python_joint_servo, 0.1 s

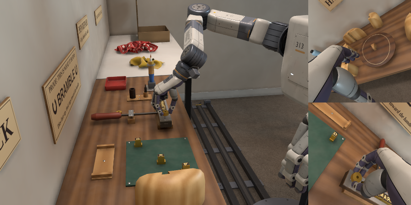R joints 107 52 -118 122 -127 69 -89, 529 -217 82, 0 0 -100, 98 -20 0, 17, tips 15 30 124, 24 62 125, 6 62 124, -10 43 56, -22 42 51. L joints 55 72 -19 113 74 -97 28, 490 400 271, 0 0 -100, -100 0 0, 96, tips 15 12 123, 21 -106 124, 4 -106 125, -13 -107 122, -28 -104 102. Torso joints 593. Base. Camera 818 654 539, -25 -87 -42, -96 29 -3
right.servo_j([1.875, 0.914, -2.055, 2.126, -2.217, 1.209, -1.550])
right.gripper.move(0.017)
right.move_thumb(0.015, 0.030, 0.124)
right.move_index(0.024, 0.062, 0.125)
right.move_middle(0.006, 0.062, 0.124)
right.move_ring(-0.010, 0.043, 0.056)
right.move_little(-0.022, 0.042, 0.051)
left.servo_j([0.959, 1.252, -0.324, 1.971, 1.292, -1.691, 0.484])
left.gripper.move(0.096)
left.move_thumb(0.015, 0.012, 0.123)
left.move_index(0.021, -0.106, 0.124)
left.move_middle(0.004, -0.106, 0.125)
left.move_ring(-0.013, -0.107, 0.122)
left.move_little(-0.028, -0.104, 0.102)
torso.move(0.593)
base.move(0.000, 0.000, 0.000)

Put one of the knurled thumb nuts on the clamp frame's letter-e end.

right.servo_j([1.867, 0.907, -2.055, 2.123, -2.225, 1.213, -1.535])
right.gripper.move(0.003)
right.move_thumb(0.017, 0.043, 0.121)
right.move_index(0.023, 0.054, 0.123)
right.move_middle(0.006, 0.059, 0.123)
